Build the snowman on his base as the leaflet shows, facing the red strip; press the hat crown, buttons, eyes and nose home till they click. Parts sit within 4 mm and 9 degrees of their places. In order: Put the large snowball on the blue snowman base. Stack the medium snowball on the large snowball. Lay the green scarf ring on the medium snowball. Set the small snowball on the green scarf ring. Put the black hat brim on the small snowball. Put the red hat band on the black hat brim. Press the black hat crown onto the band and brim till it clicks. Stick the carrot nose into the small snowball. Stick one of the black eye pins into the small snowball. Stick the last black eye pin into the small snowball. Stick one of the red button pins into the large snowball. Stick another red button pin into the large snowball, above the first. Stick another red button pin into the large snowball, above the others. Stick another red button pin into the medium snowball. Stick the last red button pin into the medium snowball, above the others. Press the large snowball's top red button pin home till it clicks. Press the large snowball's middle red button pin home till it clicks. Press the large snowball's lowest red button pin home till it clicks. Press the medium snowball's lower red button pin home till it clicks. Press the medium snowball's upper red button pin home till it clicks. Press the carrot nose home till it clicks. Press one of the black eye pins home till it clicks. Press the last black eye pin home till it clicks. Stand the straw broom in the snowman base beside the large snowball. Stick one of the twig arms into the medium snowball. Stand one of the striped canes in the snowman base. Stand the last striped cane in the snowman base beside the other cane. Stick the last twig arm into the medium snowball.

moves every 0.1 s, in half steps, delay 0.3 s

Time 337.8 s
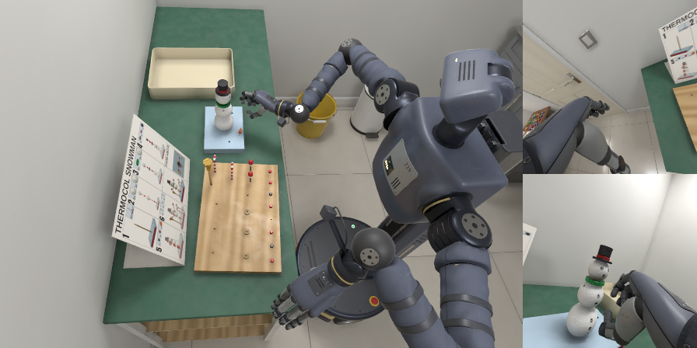C556 R498735479428568514446433551014t517527606i517568608m506543574r490540566l479539560e597692517 L530683294500600500588500547096t515512623i521394624m504394625r487393622l472396602e600667248

R495510493528490472500
R495512493526490473500
R495514493525492471500
R493514494525492471500
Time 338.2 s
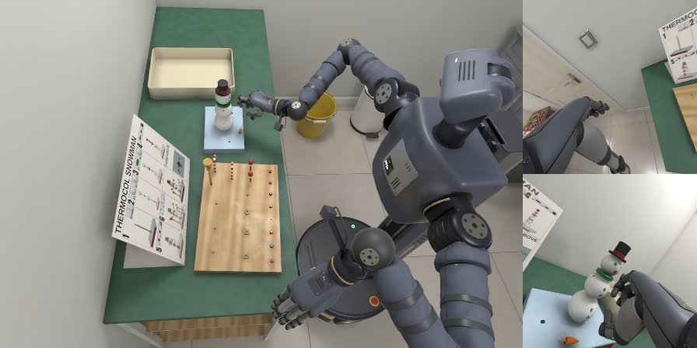C556 R498738478443578524429438534014t517527606i517568608m506543574r490540566l479539560e595692517 L530683294500600500588500547096t515512623i521394624m504394625r487393622l472396602e600667248

R493514494526492473500e477510490
R496514495528492472500
R495514493527490470500
R495516493525490471500
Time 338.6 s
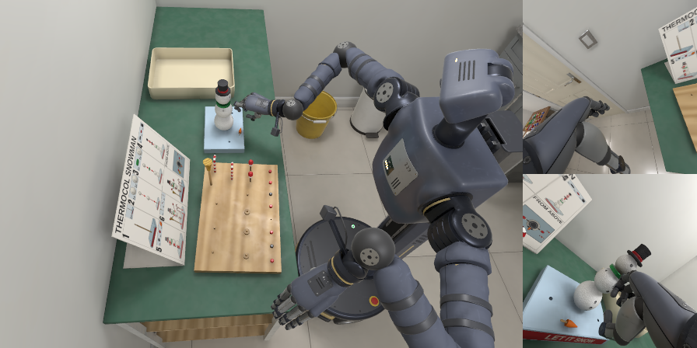C556 R497741477458583536416450518014t517527606i517568608m506543574r490540566l479539560e592695515 L530683294500600500588500547096t515512623i521394624m504394625r487393622l472396602e600667248

R493516494526492473500
R494518496528492472500
R493520494527492470500
R493520494525492471500
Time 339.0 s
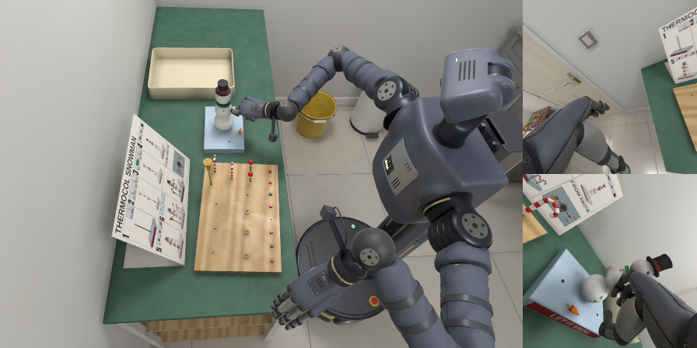C556 R497744477473582550406467504014t517527606i517568608m506543574r490540566l479539560e587697512 L530683294500600500588500547096t515512623i521394624m504394625r487393622l472396602e600667248

R495520493524490473500
R495522493523492476500
R497526497517494483500
R497528497509496490500
